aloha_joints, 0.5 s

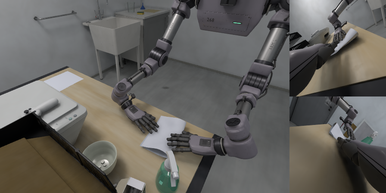R joints 26 9 55 67 -84 -97, 510 -174 702, 5 35 -93, 10 93 36, 30, tips 55 104 74, 30 143 97, 5 154 102, -20 144 98, -44 123 85. L joints 22 -1 70 53 -81 -79, 529 89 739, 5 -31 -95, -22 93 -31, 28, tips 56 -104 74, 30 -143 98, 5 -151 105, -20 -143 100, -44 -123 85. Torso joints 444. Base. Camera 966 171 1347, -64 -47 -61, -59 81 -1
[0.386, -0.024, 1.228, 0.920, -1.415, -1.382, 0.29, 0.056, -0.104, 0.074, 0.030, -0.143, 0.098, 0.005, -0.151, 0.105, -0.020, -0.143, 0.100, -0.044, -0.123, 0.085, 0.450, 0.159, 0.968, 1.164, -1.472, -1.689, 0.31, 0.055, 0.104, 0.074, 0.030, 0.143, 0.097, 0.005, 0.154, 0.102, -0.020, 0.144, 0.098, -0.044, 0.123, 0.085, 0.444, 0.000, 0.000, 0.000]

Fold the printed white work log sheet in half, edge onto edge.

[0.140, -0.030, 1.598, 0.919, -1.569, -1.348, 0.29, 0.056, -0.104, 0.074, 0.030, -0.143, 0.097, 0.005, -0.153, 0.103, -0.020, -0.144, 0.097, -0.044, -0.124, 0.084, 0.442, 0.150, 0.981, 1.121, -1.466, -1.671, 0.16, 0.055, 0.104, 0.074, 0.030, 0.140, 0.101, 0.005, 0.146, 0.110, -0.020, 0.142, 0.101, -0.044, 0.124, 0.084, 0.444, 0.000, 0.000, 0.000]
